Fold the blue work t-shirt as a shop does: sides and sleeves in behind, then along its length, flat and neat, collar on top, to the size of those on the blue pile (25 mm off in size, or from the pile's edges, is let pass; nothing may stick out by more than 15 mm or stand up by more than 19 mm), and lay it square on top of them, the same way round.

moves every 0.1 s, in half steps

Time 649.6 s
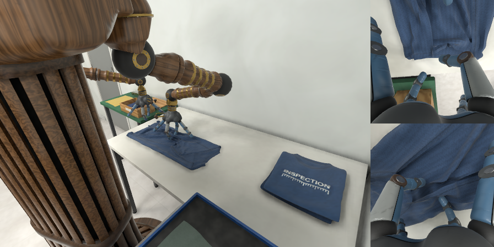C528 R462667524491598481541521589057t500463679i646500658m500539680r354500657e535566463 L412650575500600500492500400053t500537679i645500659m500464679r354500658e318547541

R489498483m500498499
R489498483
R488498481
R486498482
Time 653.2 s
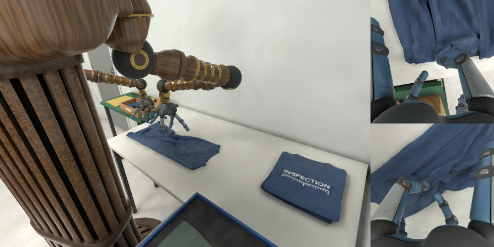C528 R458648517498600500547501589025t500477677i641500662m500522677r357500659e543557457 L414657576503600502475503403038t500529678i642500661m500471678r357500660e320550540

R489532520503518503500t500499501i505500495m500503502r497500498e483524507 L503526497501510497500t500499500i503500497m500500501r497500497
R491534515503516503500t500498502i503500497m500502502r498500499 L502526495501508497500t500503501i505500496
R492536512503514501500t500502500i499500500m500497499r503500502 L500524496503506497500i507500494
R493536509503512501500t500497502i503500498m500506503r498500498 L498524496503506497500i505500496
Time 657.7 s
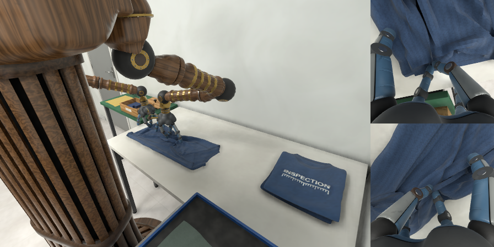C528 R455665522495600503563500578000t500491682i615500677m500509683r384500677e537570456 L416669574506600503463505407000t500513682i618500676m500495682r381500675e321558538

R503490503499498498500 L500488500
R508484508 L502480504500498500500
R511482511499498498500 L502474506
R514482512499496498500 L503472507500498500500
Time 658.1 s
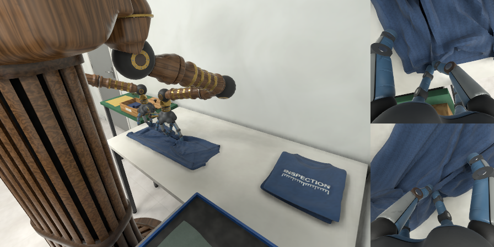C528 R457662524497600503562500578000t500491682i615500677m500509683r384500677e538567458 L416665575506600503464505407000t500513682i616500677m500495682r384500677e321555539

R516482513 L503470507500498500500
R518484516498498501500 L506470510500498500500
R520486518500498500500 L507472512500496500500
R521488519500496500500 L510474513
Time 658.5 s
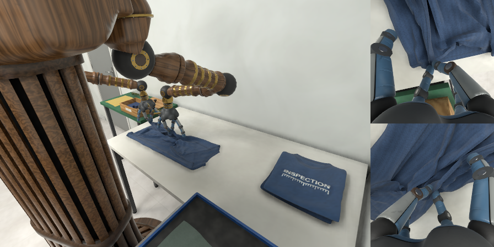C528 R461659528497600502560500580000t500491682i615500677m500509683r384500677e539564459 L417659578506600503466505406000t500513682i616500677m500495682r384500677e321553540

R521490519 L511474515500496500500e521484509
R521492519500498500500 L514476518
R524492520 L515476520503498501500
R526494520502498499500e501486508 L515480520501496502500
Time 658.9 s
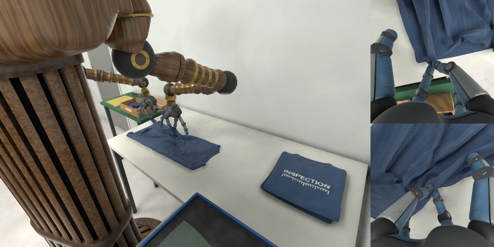C528 R466657533496600502559501581000t500491682i615500677m500509683r384500677e539562459 L420654582506600503468505405000t500513682i616500677m500495682r384500677e325549541

R524494520 L517480521
R520494518500498500500 L517484519502498499500
R520496516 L515486520503498501500
R516496513 L513488516501498502500
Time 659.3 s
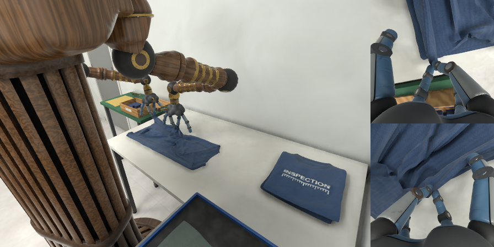C528 R470656537496600502558501582000t500491682i615500677m500509683r384500677e540560460 L423652587506600504470505405000t500513682i616500677m500495682r384500677e330548542

R515498511 L512490514
R509498507 L508494508502498499500
R503498501 L503496501
hold
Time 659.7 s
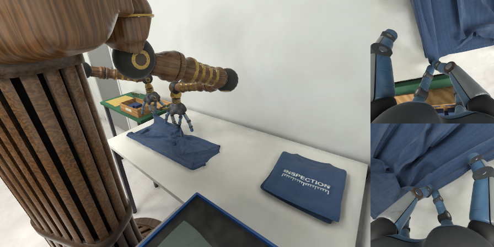C528 R473656539496600502558501582000t500491682i615500677m500509683r384500677e540559460 L426650590505600504471505404000t500513682i616500677m500495682r384500677e332548543

hold
hold
hold
hold
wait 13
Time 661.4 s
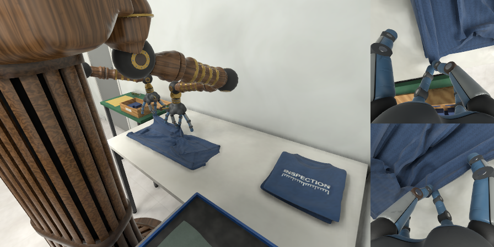C528 R473656539496600502558501582000t500491682i615500677m500509683r384500677e540559460 L426650590505600504471506404000t500512682i616500677m499495682r384500677e332548543

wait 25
L499498498
hold
hold
hold
hold
hold
hold
hold
hold
hold
hold
hold
hold
hold
R500498500502500499500 L503496503
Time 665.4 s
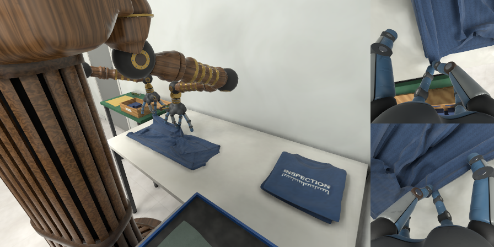C528 R473656539496600502558501582000t500491682i615500677m500509683r384500677e540559460 L426650590505600504471506404000t500512681i616500677m499495682r384500677e332548543

R501496502 L510496509502498499500
R503494501501502497500 L516494513504498500500
R503492503503502497500 L517494515506498500500e525496503
R503492503504502498500 L520494516507498497500e525496503
